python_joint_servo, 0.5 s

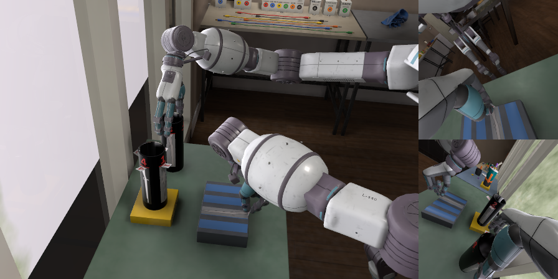R joints 95 47 -40 70 88 -86 -43, 861 -400 194, -1 0 -100, 54 84 -1, 112, tips 21 -9 153, 30 124 155, 5 124 154. L joints 113 13 -89 77 108 -99 -123, 701 -84 76, 17 -10 -98, 98 -12 18, 0, tips 21 -50 152, 25 -65 154, 9 -55 79. Torso joints 393. Camera 1044 611 846, -24 -78 -58, -96 27 4
right.servo_j([1.659, 0.823, -0.692, 1.219, 1.537, -1.494, -0.759])
right.gripper.move(0.112)
right.move_thumb(0.021, -0.009, 0.153)
right.move_index(0.030, 0.124, 0.155)
right.move_middle(0.005, 0.124, 0.154)
left.servo_j([1.976, 0.229, -1.550, 1.352, 1.885, -1.730, -2.144])
left.gripper.move(0.000)
left.move_thumb(0.021, -0.050, 0.152)
left.move_index(0.025, -0.065, 0.154)
left.move_middle(0.009, -0.055, 0.079)
torso.move(0.393)

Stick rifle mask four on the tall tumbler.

right.servo_j([1.695, 0.781, -0.698, 1.123, 1.585, -1.591, -0.950])
right.gripper.move(0.111)
right.move_thumb(0.021, -0.008, 0.153)
left.servo_j([1.985, 0.226, -1.540, 1.346, 1.891, -1.741, -2.142])
left.move_thumb(0.023, -0.063, 0.148)
left.move_index(0.027, -0.054, 0.150)
left.move_middle(0.008, -0.055, 0.079)
